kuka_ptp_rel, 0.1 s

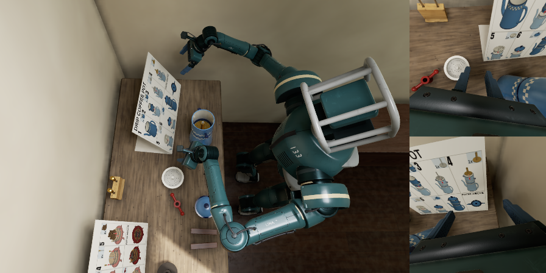R joints 22 58 4 101 -121 87 5, 510 -471 247, 57 2 -82, 3 -100 0, 110. L joints 87 21 -97 102 -124 66 65, 513 -15 183, 50 -23 -84, -41 -91 1, 34. Torso joints 437. Base. Camera 487 318 1250, -7 -37 -93, -100 3 6

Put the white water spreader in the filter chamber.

L: PTP_REL {A1 -2.08, A2 1.34, A3 -0.92, A4 -1.25, A5 -2.47, A6 -2.24, A7 -0.01}
